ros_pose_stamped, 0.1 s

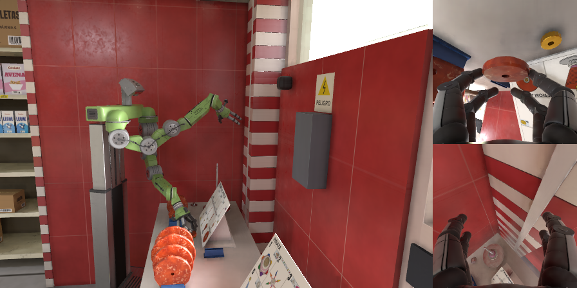R 655 271 693, 35 76 -55, 91 -41 0, 126, tips 18 -74 147, 18 74 147, -18 74 147, -18 -74 147. L 504 -182 82, 58 -34 -74, 40 91 -10, 74, tips 19 46 146, 18 -44 147, -18 -19 144, -18 19 144. Base. Camera 919 -1637 864, -18 97 -17, 98 19 1
right_pose: {position: {x: 0.6551, y: 0.2710, z: 0.6932}, orientation: {x: -0.739, y: -0.477, z: -0.400, w: 0.258}}
right_gripper: {position: 0.1261}
right_thumb: {thumb_x: 0.0184, thumb_y: -0.0739, thumb_z: 0.1467}
right_index: {index_x: 0.0184, index_y: 0.0737, index_z: 0.1467}
right_middle: {middle_x: -0.0184, middle_y: 0.0737, middle_z: 0.1467}
right_ring: {ring_x: -0.0184, ring_y: -0.0737, ring_z: 0.1467}
left_pose: {position: {x: 0.5038, y: -0.1822, z: 0.0824}, orientation: {x: 0.174, y: 0.916, z: -0.121, w: 0.341}}
left_gripper: {position: 0.0740}
left_thumb: {thumb_x: 0.0188, thumb_y: 0.0461, thumb_z: 0.1464}
left_index: {index_x: 0.0184, index_y: -0.0439, index_z: 0.1466}
left_middle: {middle_x: -0.0184, middle_y: -0.0189, middle_z: 0.1439}
left_ring: {ring_x: -0.0184, ring_y: 0.0187, ring_z: 0.1437}
base: {forward: 0.0000, left: 0.0000, turn_left: 0.000}

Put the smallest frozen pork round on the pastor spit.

right_pose: {position: {x: 0.6553, y: 0.2720, z: 0.6928}, orientation: {x: -0.740, y: -0.477, z: -0.399, w: 0.257}}
right_thumb: {thumb_x: 0.0184, thumb_y: -0.0738, thumb_z: 0.1467}
right_index: {index_x: 0.0184, index_y: 0.0736, index_z: 0.1467}
right_middle: {middle_x: -0.0184, middle_y: 0.0736, middle_z: 0.1467}
right_ring: {ring_x: -0.0184, ring_y: -0.0736, ring_z: 0.1467}
left_pose: {position: {x: 0.5190, y: -0.1611, z: 0.1016}, orientation: {x: 0.134, y: 0.920, z: -0.146, w: 0.339}}
left_gripper: {position: 0.0594}
left_thumb: {thumb_x: 0.0188, thumb_y: 0.0379, thumb_z: 0.1464}
left_index: {index_x: 0.0184, index_y: -0.0319, index_z: 0.1455}
left_middle: {middle_x: -0.0184, middle_y: -0.0272, middle_z: 0.1456}
left_ring: {ring_x: -0.0184, ring_y: 0.0270, ring_z: 0.1454}
base: {forward: 0.0001, left: 0.0001, turn_left: 0.000}
